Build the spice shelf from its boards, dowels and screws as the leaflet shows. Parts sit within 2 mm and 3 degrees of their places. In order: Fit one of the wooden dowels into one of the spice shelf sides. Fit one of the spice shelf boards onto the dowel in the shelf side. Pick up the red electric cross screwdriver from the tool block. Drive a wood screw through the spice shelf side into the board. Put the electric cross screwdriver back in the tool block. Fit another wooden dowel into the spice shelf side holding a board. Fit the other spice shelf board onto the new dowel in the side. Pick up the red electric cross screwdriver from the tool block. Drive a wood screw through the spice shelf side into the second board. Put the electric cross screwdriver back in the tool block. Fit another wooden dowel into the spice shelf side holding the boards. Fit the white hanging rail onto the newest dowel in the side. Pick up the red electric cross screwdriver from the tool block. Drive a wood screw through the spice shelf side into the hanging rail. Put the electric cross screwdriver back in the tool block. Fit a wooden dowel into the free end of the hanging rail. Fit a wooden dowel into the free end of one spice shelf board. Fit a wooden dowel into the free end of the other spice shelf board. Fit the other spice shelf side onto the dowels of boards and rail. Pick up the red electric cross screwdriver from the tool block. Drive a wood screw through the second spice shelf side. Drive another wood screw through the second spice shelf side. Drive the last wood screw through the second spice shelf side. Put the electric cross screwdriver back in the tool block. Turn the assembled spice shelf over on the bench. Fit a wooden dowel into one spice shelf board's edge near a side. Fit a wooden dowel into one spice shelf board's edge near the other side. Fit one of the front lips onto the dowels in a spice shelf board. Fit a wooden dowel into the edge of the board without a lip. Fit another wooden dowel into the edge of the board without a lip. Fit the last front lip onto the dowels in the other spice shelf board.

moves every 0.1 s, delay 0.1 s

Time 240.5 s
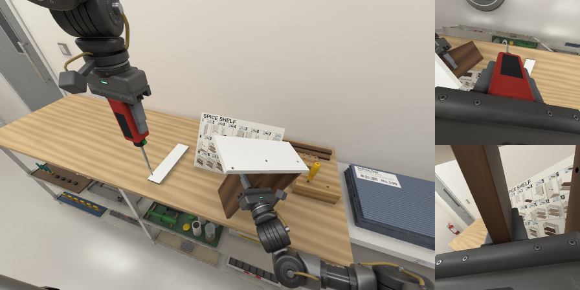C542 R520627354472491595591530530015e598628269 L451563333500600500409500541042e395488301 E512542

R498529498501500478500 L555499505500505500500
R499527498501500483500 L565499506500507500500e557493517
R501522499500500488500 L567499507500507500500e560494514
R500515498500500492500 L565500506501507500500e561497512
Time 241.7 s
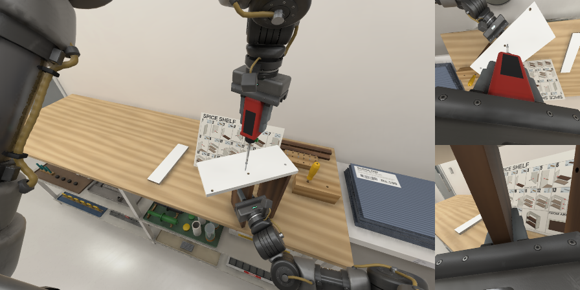C542 R518643354470500595595500530015e595629268 L521569342499600500422500562042e464491311 E512542

R499500499
hold
hold
hold
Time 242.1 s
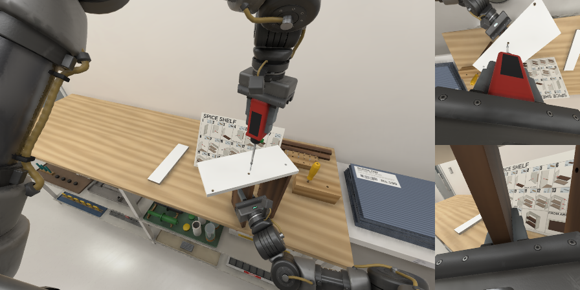C542 R519643354470500595595500530015e597629268 L523569343500600501422500563042e466491311 E512542

hold
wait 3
L499499499
hold
L498501500
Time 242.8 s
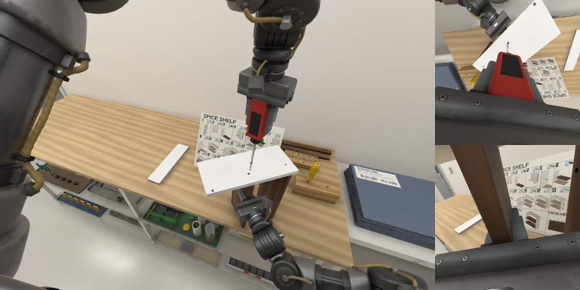C542 R519643354470500595595500530015e596629268 L523569343500600501422500563042e465491311 E512542

L498503500
L498506500
L499507499
L500508499
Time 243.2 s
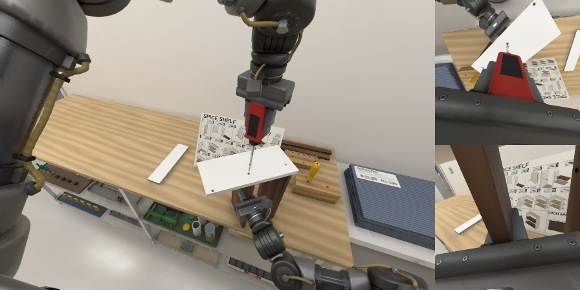C542 R519643354470500595595500530015e596629268 L522572343500600501422500563042e464492313 E512542

L500509499
L500510499
L499509500
L499507500
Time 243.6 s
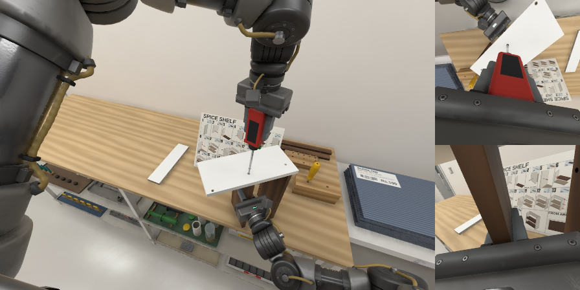C542 R519643354470500595595500530015e596629268 L522575343500600501423500563042e464494314 E512542

L499504499
hold
hold
hold
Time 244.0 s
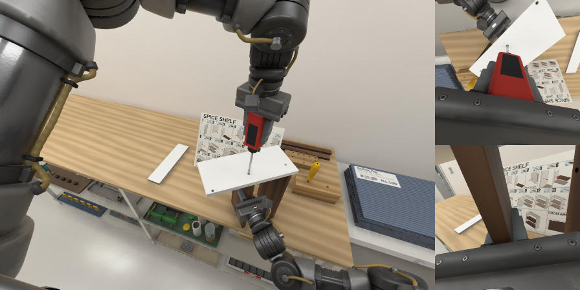C542 R519643354470500595595500530015e596629268 L522577343500600501422500563042e464495316 E512542

L500500500
L500503500
L500505500
L499507500
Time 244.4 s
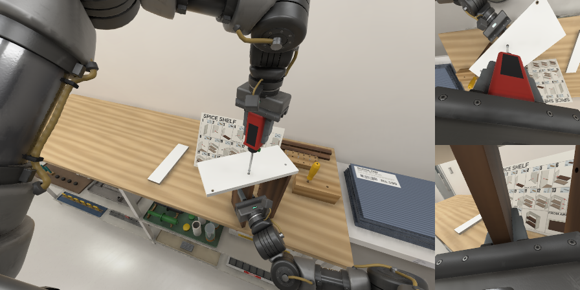C542 R519643354470500595595500530015e596629269 L522577343500600501422500563042e464496316 E512542

hold
L499506500
hold
hold
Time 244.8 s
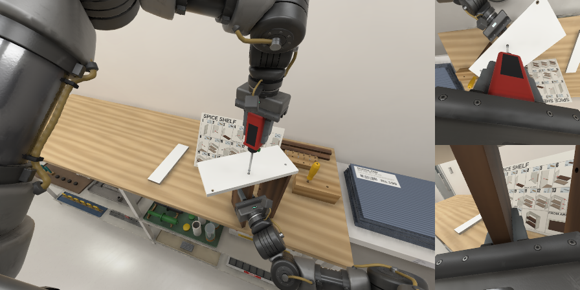C542 R519643354470500595595500530015e596629269 L522578343501600501422500563042e464496316 E512542

hold
hold
L500506500
hold
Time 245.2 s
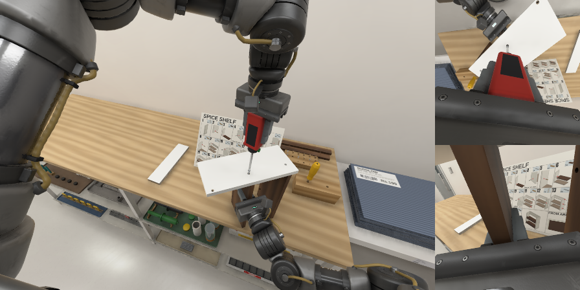C542 R519643354470500595595500530015e596629269 L522578343501600501422500563042e464496316 E512542

hold
hold
hold
hold
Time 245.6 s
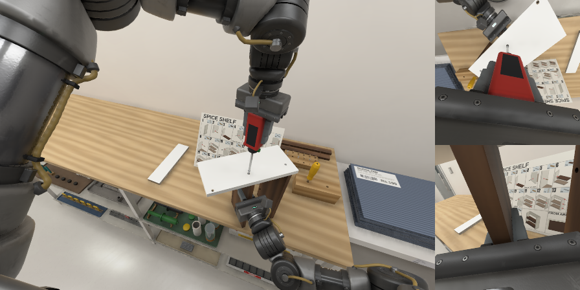C542 R519643354470500595595500530015e596629269 L522578343500600501422500563042e464496316 E512542

hold
L500507499
L500510499
L499512500
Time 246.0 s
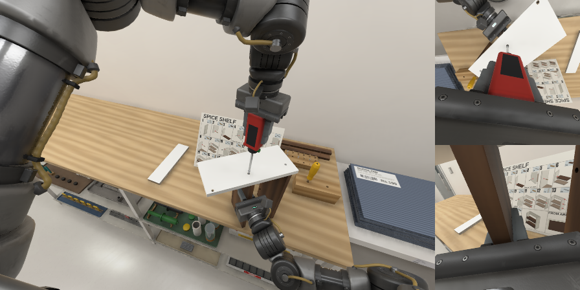C542 R519643354470500595595500530015e596629269 L522578343500600501422500563042e464496316 E512542

L499513500
hold
L500513500
L500514500
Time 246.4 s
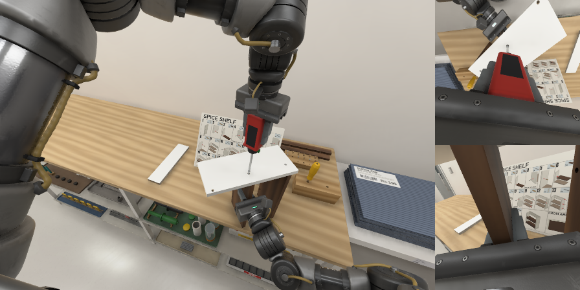C542 R519643355470500595595500530015e596629269 L522579343501600502422500562042e464496317 E512542

hold
hold
hold
L500514501
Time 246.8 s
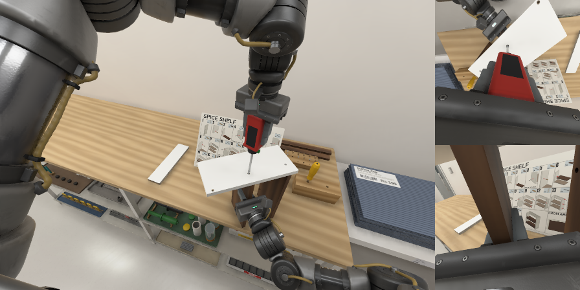C542 R519643355470500595595500530015e596629269 L522579343501600502422500562042e464497317 E512542

hold
L500514500
hold
hold
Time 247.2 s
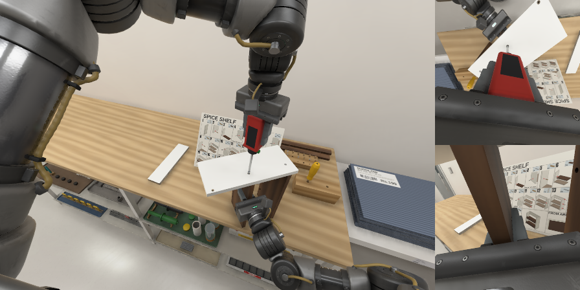C542 R519643355470500595595500530015e596629269 L522579343501600502422500562042e464497318 E512542

L500514500
hold
L500514500
hold
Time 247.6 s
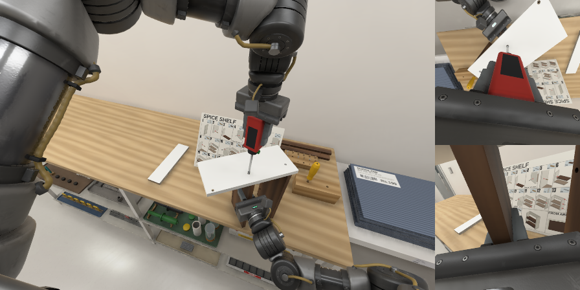C542 R519643355470500595595500530015e596629269 L522580343501600502422500562042e464497318 E512542

L500514500
hold
L500514500
hold
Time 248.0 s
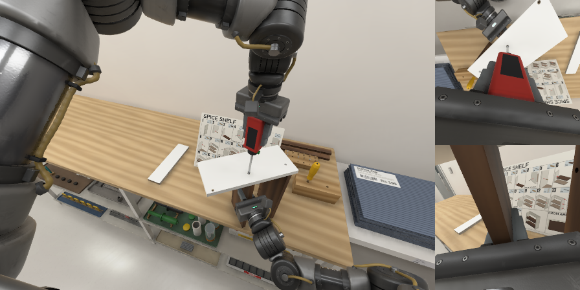C542 R519643355470500595595500530015e596629269 L522580343501600502422500562042e464497318 E512542

L500514500
L500514500
L500514500
L500514500
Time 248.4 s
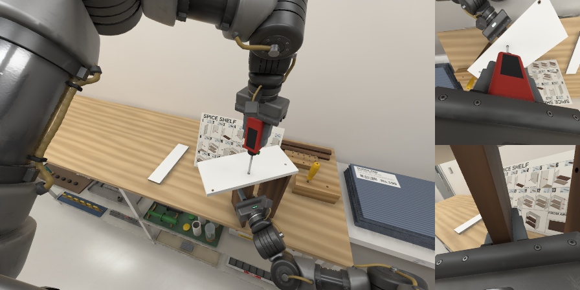C542 R519643355470500595595500530015e596629269 L522580343501600502421500562042e464497318 E512542

L500514500
L500514500
L500514500
L500514500
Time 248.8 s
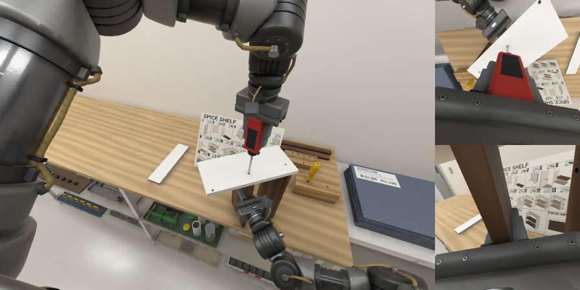C542 R519643355470500595595500530015e596629269 L522581343501600502421500562042e464498318 E512542

L500514500
L500514500
L500514500
L500514500
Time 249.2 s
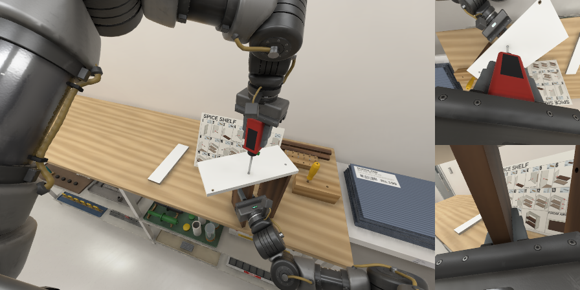C542 R519643355470500596596500530015e596629269 L522581343501600502421500562042e464498318 E512542

L500514500
L500514500
L500514500
L500514500
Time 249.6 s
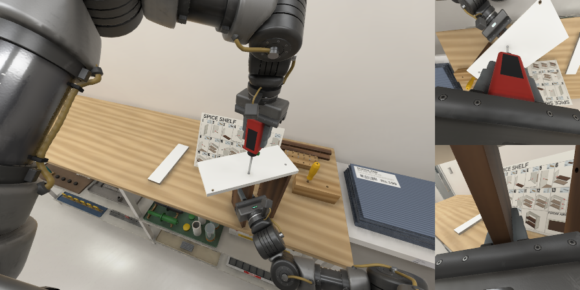C542 R519643355470500596596500530015e596629269 L522581343501600502421500562042e464498318 E512542

hold
R500500500500499499500 L500514500
L500514500
L500514500
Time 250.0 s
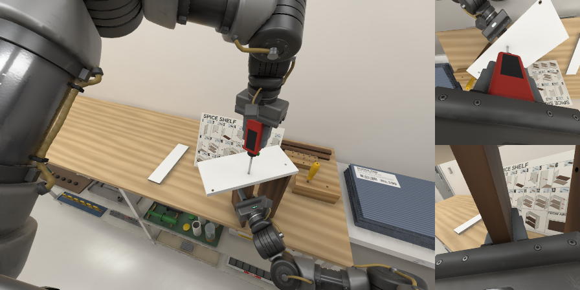C542 R519643355471500596596500529015e596629269 L522582343501600502421500561042e464498319 E512542

hold
hold
hold
L500514500
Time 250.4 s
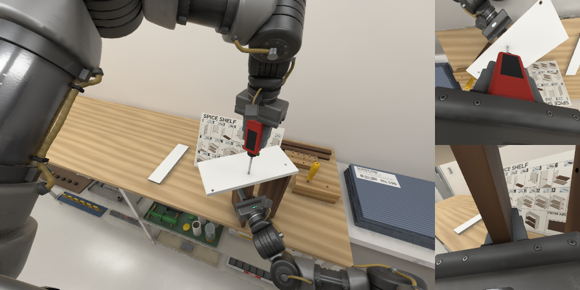C542 R519643355471500596596500529015e596629269 L522582343501600502421500561042e464498319 E512542

hold
L500515500
L500516500
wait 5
L500515501
L500513501
L500509501499502501500
L500503500
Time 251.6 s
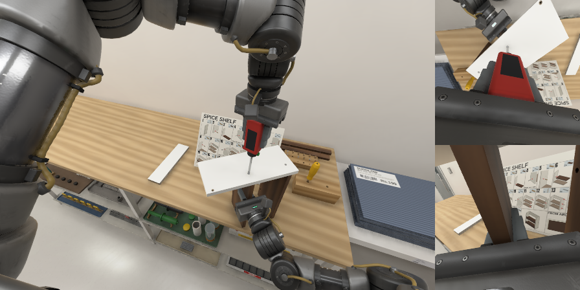C542 R519643355471500596596500529015e596629269 L522582343501600501421500561042e464498319 E512542

L499495500500501501500
L495485499
L485477498
L474475496
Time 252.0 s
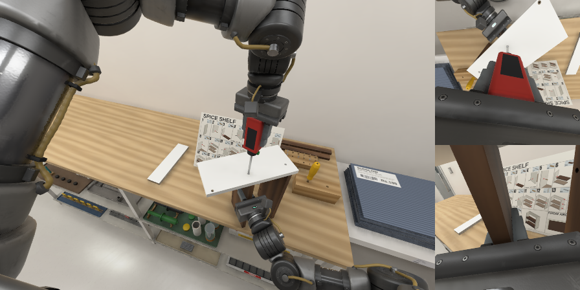C542 R519643354470500595595500530015e596629268 L521579343500600501421500561042e462497317 E512542

R499498499 L461480495
R499494500500500500500 L453485494e454485498
R500485500499500503500 L448490494e449487498
R500474500498501508500 L446493493e448491498
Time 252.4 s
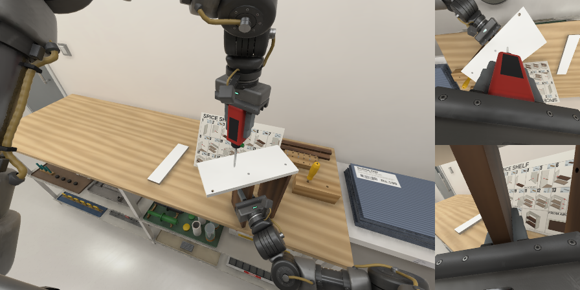C542 R519643354470500595595500530015e596629268 L508572341500600502421499562042e449491316 E512542

R501464499497501514500 L444498491e446496498
R502462499496501519500 L443503490e446500497
R504466499495502523500 L445508491e449504497
R506471500495503529500 L450513492e459507498
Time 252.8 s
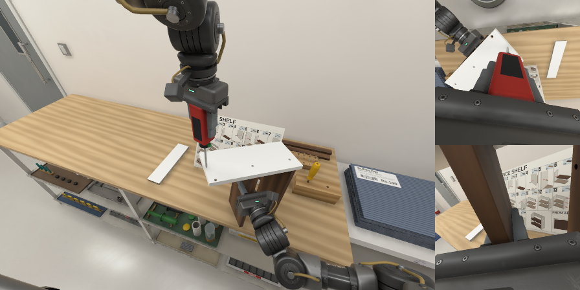C542 R519633354471503596594517528017e599627269 L486570339502600502421500562042e426489314 E512542

R507490498493502530500 L465510495e469506498
R510497499494503528500 L479506496e480504498
R512502498495504525500 L490502497e491502499
R512504497496504524500 L497500497e497501499
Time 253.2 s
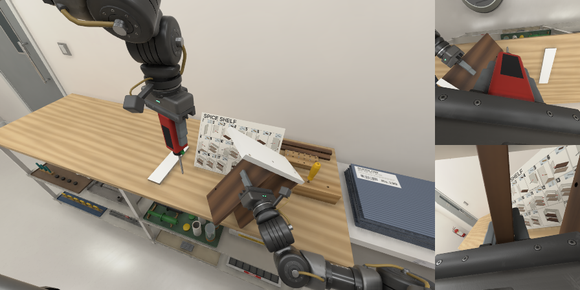C542 R523627354475501597581556520016e600628267 L471575337500600501421500562042e413491313 E512542

R512505497496505524500 Le501500500
R513504498496505525500
R513504497496505525500
R514505497496506525500e497507489
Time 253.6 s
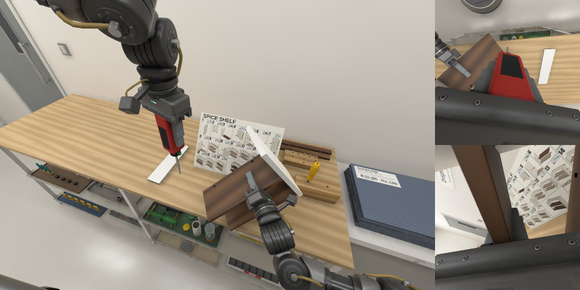C542 R528630354482500598552585509015e598633261 L469575337500600501421499561042e411491314 E512542

R515504497498506525500e496507490
R517505497497506525500e497507489
R517504496498506525500e496507488
R517504496498507525500e495507488
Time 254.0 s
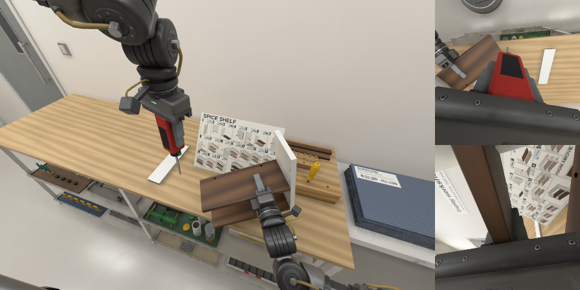C542 R534632353489500599521598502015e597635257 L470575337500600501421499561042e412491313 E512542

R516504496499506525500e495507489
R516504497500506526500e495507489
R516505497500506526500e495506489
R516504497501507526500e494506490
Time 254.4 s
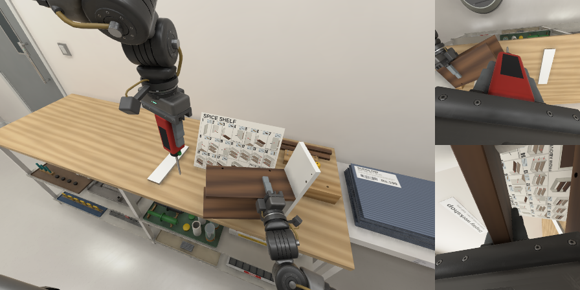C542 R541635352500500600479598500015e594638251 L470575337500600501421499561042e412491313 E512542

R515505496502506526500e494506490
R515504496502506526500e495505490
R515504496502505526500e496504490
R514505497503505526500e494505491
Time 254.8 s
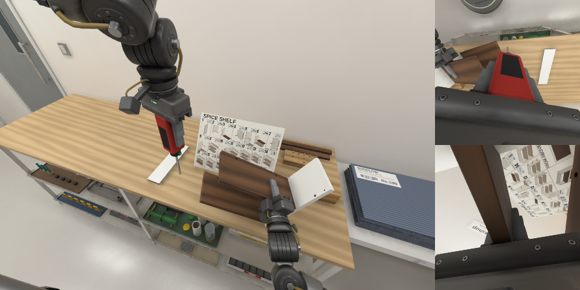C542 R547638351508500600448585504015e592640248 L470575337500600501421499561042e412491313 E512542

R512506497504505527500e494505491
R511506497505505527500e493505492
R509509497505504526500e493504492
R508515497505503525500
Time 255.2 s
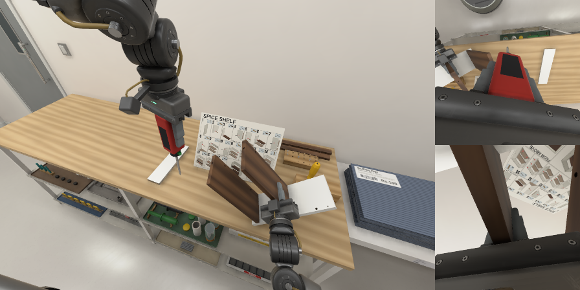C542 R553642351516499599418556514015e589643244 L470575337500600501421499561042e411491314 E512542

R507522497505502525500
R506528497505502525500
R505531497504502524500
R503531498504501522500
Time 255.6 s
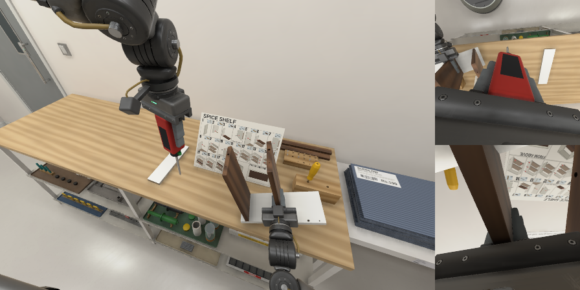C542 R556652350520498598405524519015e584645239 L470575337500600501421499561042e411491314 E512542

R501527498503500517500
R500522498502500512500
R500516498500501507500e494501500
R500510498500501504500
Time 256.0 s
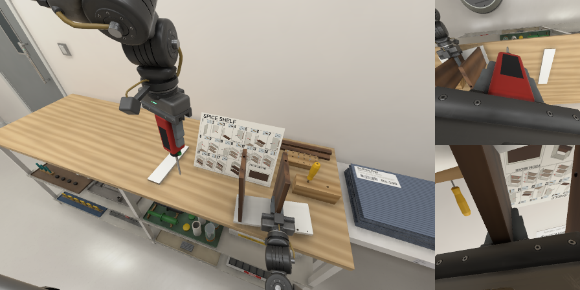C542 R556664350520499598402503520015e580646238 L470575337500600501421499561042e412491314 E512542

R499505499500500503500
R500501499501500503500
R500499499501500503500
hold
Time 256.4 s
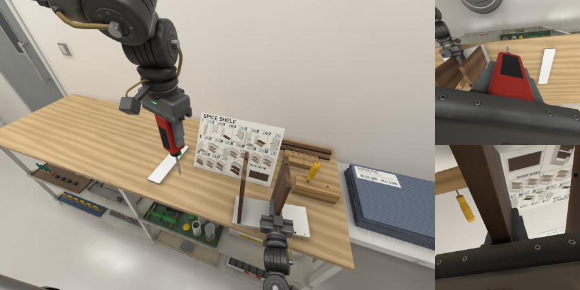C542 R556667350521500598402501521015e579646238 L470575337500600501421499561042e412491313 E512542

hold
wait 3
R500496498 L500498497
hold
hold
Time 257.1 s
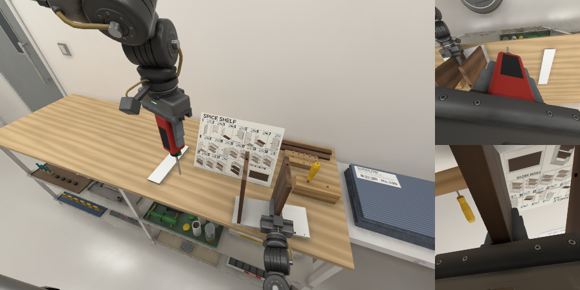C542 R556667350521500598402501521015e580646238 L470575336500600501421499561042e412491313 E512542

hold
L499499498
R499498499
R499499499
hold
